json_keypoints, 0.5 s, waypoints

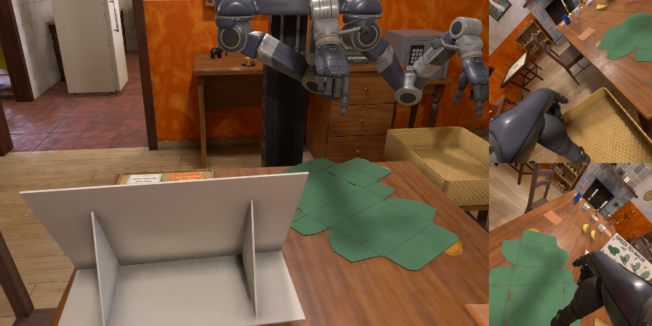R 493 4 1008, 0 0 -100, 100 0 0, 72, tips 15 -12 123, 15 105 124, 6 44 75, -10 40 70, -22 39 62. L 352 461 941, 0 0 -100, -100 0 0, 72, tips 15 12 123, 15 -105 124, 6 -44 75, -10 -40 67, -21 -39 59. Base. Camera 1436 -325 1304, -90 10 -43, 11 99 0
{"right": {"points": [493.6, 4.8, 1128.3, 447.4, 4.5, 1008.4, 539.2, 4.5, 1008.2], "thumb": [15.1, -12.2, 123.0], "index": [15.4, 105.3, 123.9], "middle": [5.7, 44.0, 74.6], "ring": [-9.9, 39.9, 70.4], "little": [-21.6, 38.9, 61.6]}, "left": {"points": [352.3, 461.1, 1060.5, 306.0, 460.9, 940.6, 397.9, 460.9, 940.4], "thumb": [15.1, 12.2, 123.0], "index": [15.4, -105.4, 123.8], "middle": [6.2, -43.9, 74.5], "ring": [-10.1, -39.7, 66.6], "little": [-21.3, -38.9, 59.5]}, "base": [0.0, 0.0, 0.000]}

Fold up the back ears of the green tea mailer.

{"right": {"points": [519.4, -14.6, 1097.7, 495.1, -15.4, 976.7, 552.0, -10.2, 978.8], "thumb": [15.3, 11.7, 113.1], "index": [15.5, 79.8, 109.9], "middle": [5.7, 43.9, 74.4], "ring": [-10.2, 39.8, 65.9], "little": [-21.0, 39.0, 59.7]}, "left": {"points": [370.7, 422.1, 1038.7, 342.7, 424.6, 918.2, 402.4, 417.9, 919.2], "thumb": [15.3, -9.8, 114.9], "index": [15.9, -81.6, 112.5], "middle": [6.2, -43.9, 74.4], "ring": [-10.2, -39.8, 67.1], "little": [-21.3, -38.7, 60.2]}, "base": [-0.1, 0.2, 0.000]}
